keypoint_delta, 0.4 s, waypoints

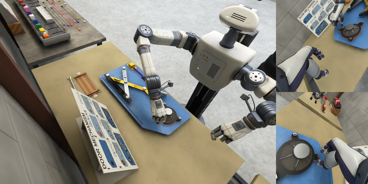R 164 759 432, 2 100 -7, 35 -7 -94, 14, tips 15 27 124, 15 68 125, 7 44 72, -10 41 65, -22 39 58. L 428 664 299, 0 100 1, 97 0 23, 47, tips 15 -16 124, 24 -78 125, 6 -78 125, -10 -41 66, -21 -39 60. Base. Camera 826, 5 77 63, 100 -6 0

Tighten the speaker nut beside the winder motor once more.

R500454500500500501500500501t501500500i500499500m499500503r500499501l501500501 L500500500496500499505500501t500500500i500500500m500499500r500500500l500500500 B500500500
